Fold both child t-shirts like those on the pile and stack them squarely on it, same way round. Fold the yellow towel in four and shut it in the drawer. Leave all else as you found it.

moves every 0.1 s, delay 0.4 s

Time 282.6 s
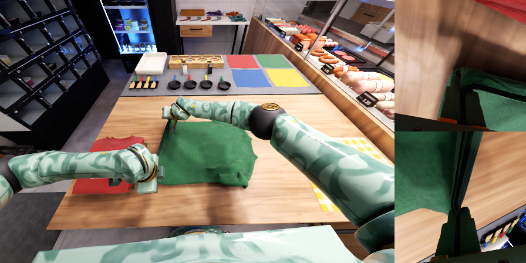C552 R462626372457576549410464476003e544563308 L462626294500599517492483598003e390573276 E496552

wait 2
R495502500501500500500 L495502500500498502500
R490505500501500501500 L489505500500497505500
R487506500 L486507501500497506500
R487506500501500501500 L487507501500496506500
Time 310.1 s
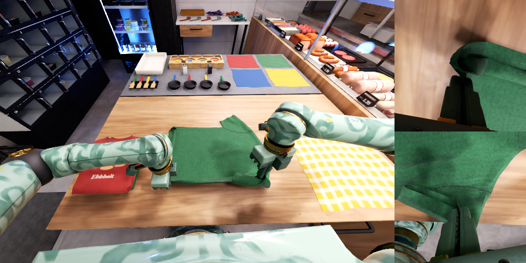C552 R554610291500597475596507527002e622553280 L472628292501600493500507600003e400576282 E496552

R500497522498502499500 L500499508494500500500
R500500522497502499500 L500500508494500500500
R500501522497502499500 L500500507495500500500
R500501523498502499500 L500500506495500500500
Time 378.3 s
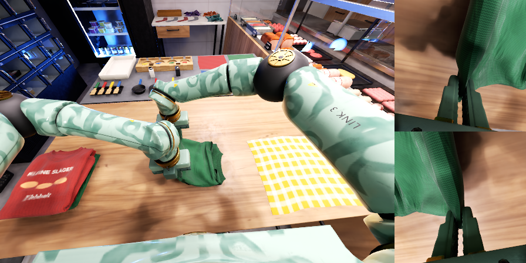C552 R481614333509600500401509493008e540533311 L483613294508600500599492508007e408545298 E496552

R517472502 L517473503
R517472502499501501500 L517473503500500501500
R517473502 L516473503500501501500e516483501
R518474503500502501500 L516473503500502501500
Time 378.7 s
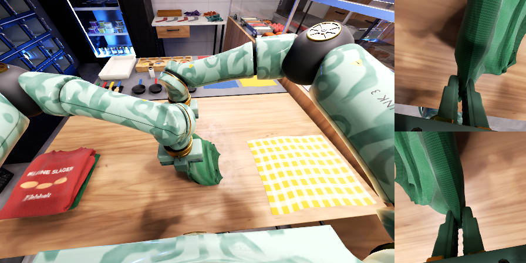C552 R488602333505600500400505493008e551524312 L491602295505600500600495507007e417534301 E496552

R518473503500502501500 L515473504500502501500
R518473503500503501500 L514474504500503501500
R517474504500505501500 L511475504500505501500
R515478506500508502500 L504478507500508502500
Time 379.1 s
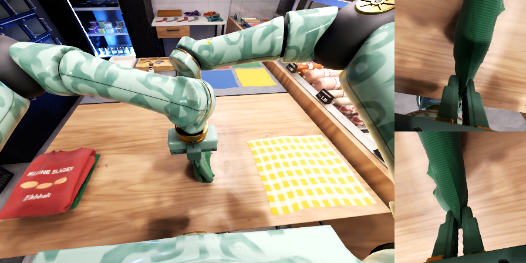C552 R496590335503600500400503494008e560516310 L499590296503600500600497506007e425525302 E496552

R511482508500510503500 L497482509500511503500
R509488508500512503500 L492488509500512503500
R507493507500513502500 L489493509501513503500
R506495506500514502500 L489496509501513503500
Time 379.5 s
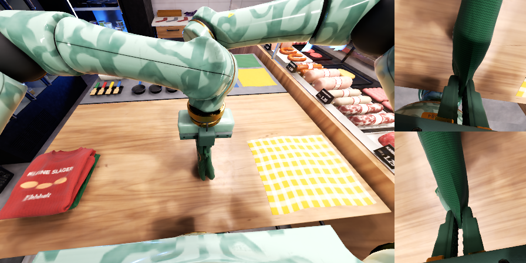C552 R504578336501600500400501499008e569510308 L505578298501600500600499501007e432517301 E496552

R506496505501514503500 L489497509501513502500e494506502
R507496505501513503500 L489497510501514502500e494507501
R507497505501513502500 L489497511501514503500e494506501
R506497504501514502500 L489497511501513503500e495506501
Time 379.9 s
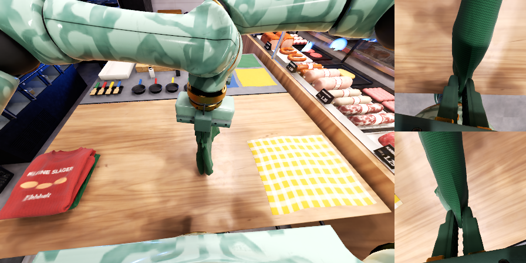C552 R509572340497600501401497517007e574508306 L502572302496600500598504483007e431514300 E496552

R506498503501514502500 L489498511501513502500e493504500
R506497504501513502500 L490498512501514502500e492505500
R505498503501513502500 L490499512502514502500e493505500
R505499502501513502500 L490500512502513502500e493505500
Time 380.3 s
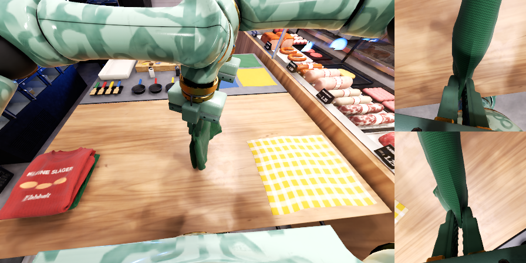C552 R511571342493600503407492537007e578508305 L497570307493600503593508463007e428516301 E496552

R504499502502514502500 L489499513502514502500e494509501
R503499502502514502500 L490499514502514502500e493511501
R503499501502513502500 L490499514502513502500e493508500
R502499501502513502500 L490500514502513501500
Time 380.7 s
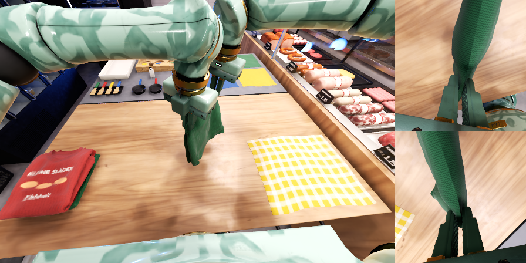C552 R514570344491599506417489555007e581509305 L492570312491599506583511445007e425519301 E496552

R501500501501514502500 L489500514502514501500
R500500501501514501500 L489500515502514502500
R499499500502513501500 L489500515502514501500
R499499500502513501500 L489500516502514501500
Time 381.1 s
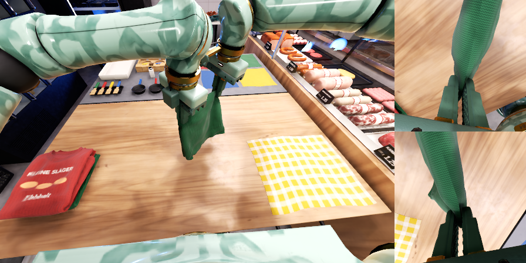C552 R516570345490599511431485571007e584509304 L488570319489599511569515429007e422523301 E496552

R498499500502514501500 L489500516502513501500
R497499500502514501500 L489500516502513501500
R496499499502513501500 L489500516502514500500
R495499499502513501500 L490500516503514500500e494519499
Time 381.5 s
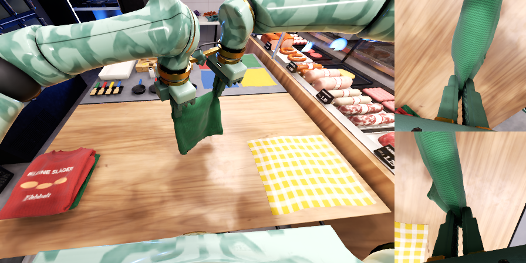C552 R516570346490598516448482583007e585509303 L483570326490598515552518417007e418528301 E496552

R494499499502513501500 L490499516503513501500e495519499
R494500499502513500500 L490500517502513501500
R494500499502513500500 L491500517502513500500
R494499499501511500500 L493499513502511500500
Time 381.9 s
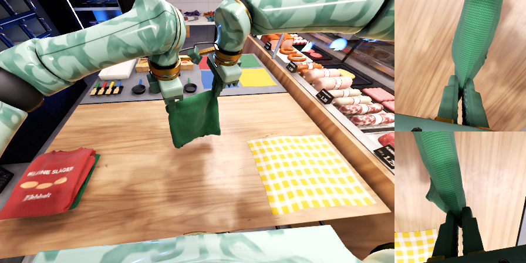C552 R514570346493598520467478592007e584508304 L478570333493598519533521408007e415534300 E496552

R496499499501508500500 L495499508502508500500
L497500504
L499499501501501500500
R500499500
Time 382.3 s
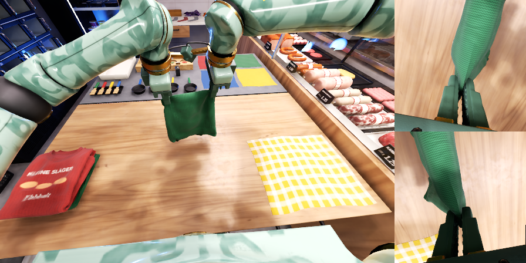C552 R512570346497597525486475596007e580507304 L473570341496597524514524404007e413541300 E496552

hold
hold
hold
hold
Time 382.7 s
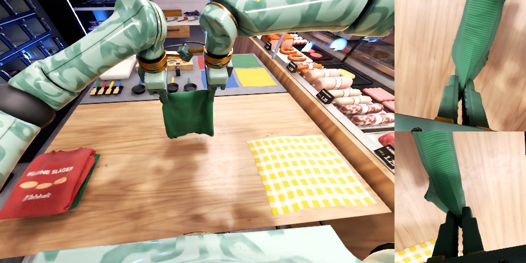C552 R511570346499597526493474596007e578507305 L472570343498597525507525404007e412544299 E496552

hold
hold
hold
hold
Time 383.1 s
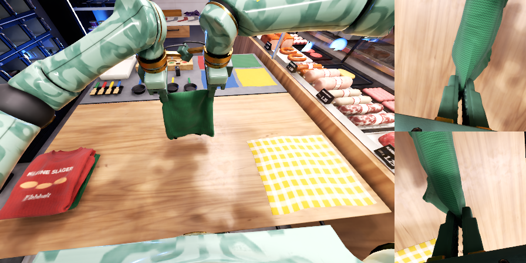C552 R511570346499597526493474596007e578507305 L472570343498597526507526404007e412544299 E496552

hold
L500500500500501500500
hold
hold
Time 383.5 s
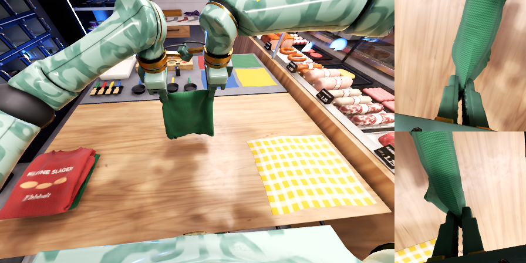C552 R511570346499597526493474596007e578507305 L472570343498597526507526404007e412544299 E496552

L501499499
hold
hold
hold
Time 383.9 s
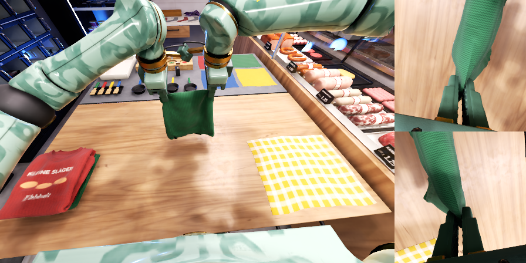C552 R511570346499597526493474596007e578507305 L472570344498597525507526404007e412544299 E496552

hold
hold
hold
hold
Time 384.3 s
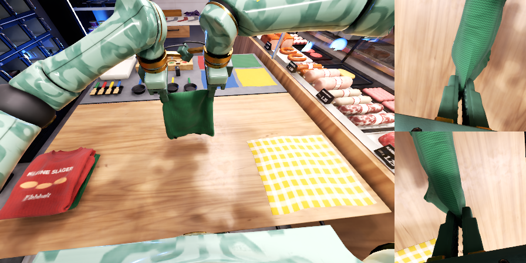C552 R511570346499597526493474596007e578507305 L472570343498597525507526404007e412544300 E496552

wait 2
R500498499 L500498499
R500492498e501495499 L500492499e494475497
R500483498e500487496 L500483499e492454493
R500476498501501500500e499480495 L499475498e494450491
R500474498e499478494 L500473498e497453491
R500476500e499478494 L500475500e499460492
R500480501e499481496 L500480500e500468493
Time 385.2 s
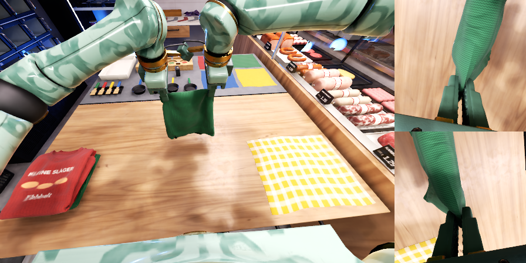C552 R511569346499597525493474596007e578508305 L472569344498597525507526404007e411541299 E496552

R500482500e499482496 L500483500e500471494
R500487499e499485497 L500487500e501476495
Re499492499 L500494500e500485497
R500499501 Le499494498
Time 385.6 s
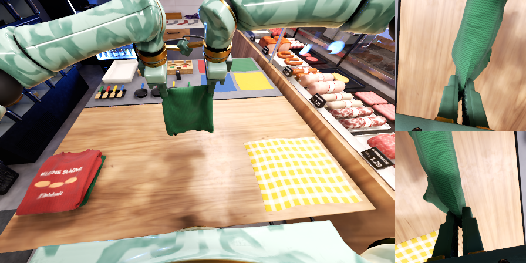C552 R510568350499596526494474596007e577508306 L472568347498597525506525403007e410530300 E496552

hold
hold
hold
hold
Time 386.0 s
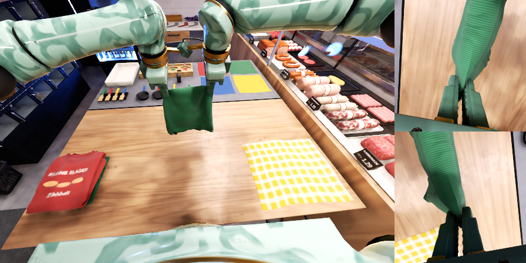C552 R510570352499597526493474596007e576508307 L471570350498597525506525403007e410526300 E496552

R500499499
B499502500
B498506500
B497511500
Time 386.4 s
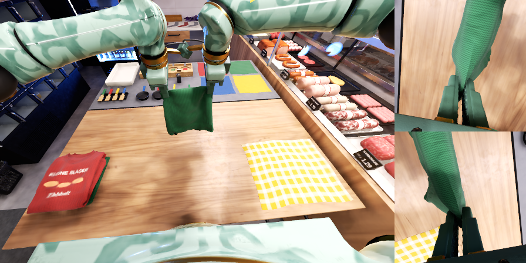C552 R510570352499597526493474596007e576508307 L471570350498597525506525403007e410526299 E496552

B496516500
R498499499499500500500 B494520499
B493524499
B492528499
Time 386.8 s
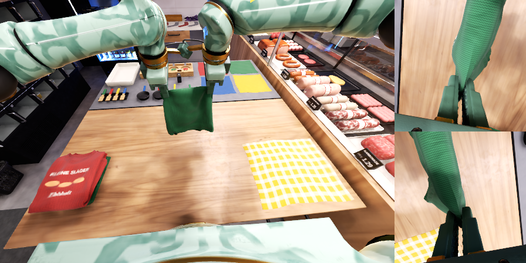C552 R510571352499597526493474596007e576508307 L471570350498597525506525403007e410526299 E496552

B491532499
B490536499
B489538499
R500499499 B488542499
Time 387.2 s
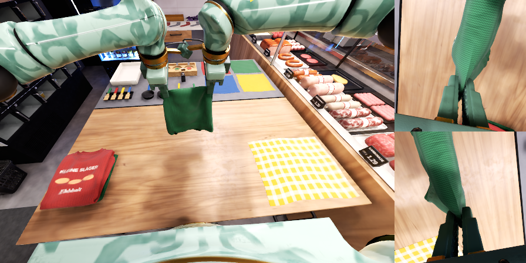C552 R510571352499597525493475597007e577509308 L471570350498597525506525403007e411526300 E496552

B487545499
B487547499
B486548499
B486549499
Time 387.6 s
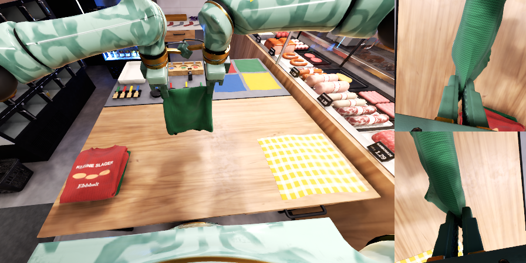C552 R510571352499597525493475597007e578508308 L471570350498597525506525403007e412526300 E496552

B486551499
B485552498
B485552498
B485551499
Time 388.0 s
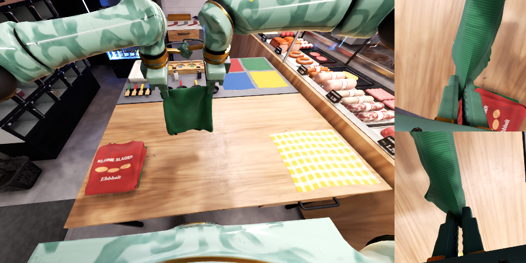C552 R510570352499597525493475597007e579508308 L472570350498597525506525403007e413526300 E496552

B485551499
B486550498
B487549499
B487547499
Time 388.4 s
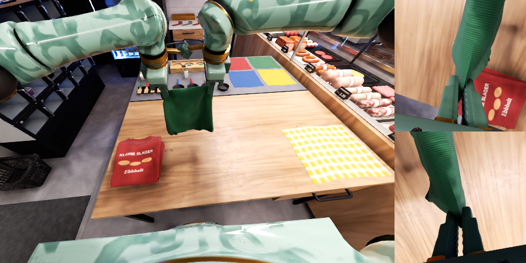C552 R510570352499597525493475597007e579508308 L472570350498597525506525403007e413526301 E496552

B487544499
B488541499
B489538499
B490535499
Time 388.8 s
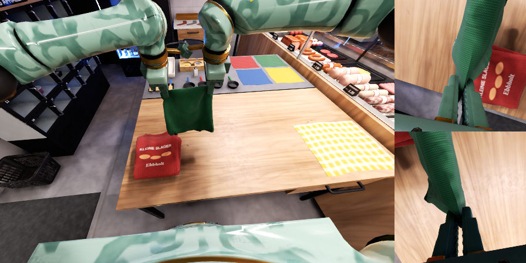C552 R510570352499597525493475597007e579508308 L472570350498597525506525403007e413526300 E496552

B491532499
B492528499
B493524499
B495519500
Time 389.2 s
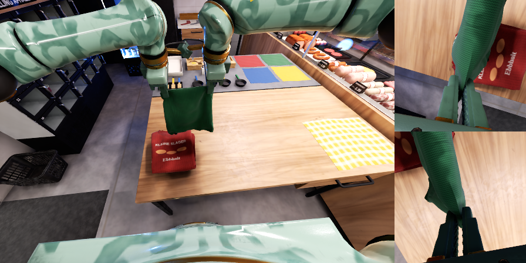C552 R510570352499597525493475597007e578508308 L472570350498597525506525403007e412526300 E496552

B496514500
B497510500
B498506500
hold
